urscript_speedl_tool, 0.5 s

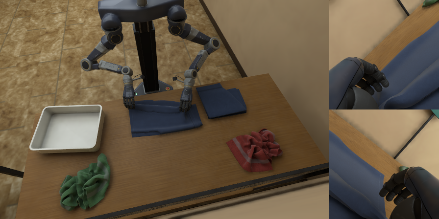R -234 1038 643, 5 88 -47, 11 -47 -88, 40, tips 15 19 124, 21 74 125, 4 74 125, -12 75 121, -28 76 109. L 105 1038 618, -10 90 -43, 21 44 87, 40, tips 15 -20 124, 21 -74 125, 4 -74 125, -13 -75 121, -28 -76 109. Base. Camera 1079, -1 86 50, 100 1 0

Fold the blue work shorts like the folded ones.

speedl(in_tool([-0.002, -0.017, -0.014, 0.19, 0.00, 0.01]), a=5) # right
rq_move(147) # right
set_thumb([0.000, 0.000, 0.000]) # right
set_index([0.000, 0.000, 0.000]) # right
set_middle([0.000, 0.000, 0.000]) # right
set_ring([0.000, 0.000, 0.000]) # right
set_little([0.000, 0.000, 0.000]) # right
speedl(in_tool([-0.001, 0.016, -0.013, -0.12, 0.00, 0.00]), a=5) # left
rq_move(150) # left
set_thumb([0.000, 0.000, 0.000]) # left
set_index([0.000, 0.000, 0.000]) # left
set_middle([0.000, 0.000, 0.000]) # left
set_ring([0.000, 0.000, 0.000]) # left
set_little([0.000, 0.000, 0.000]) # left
set_base([0.000, 0.000, 0.000])
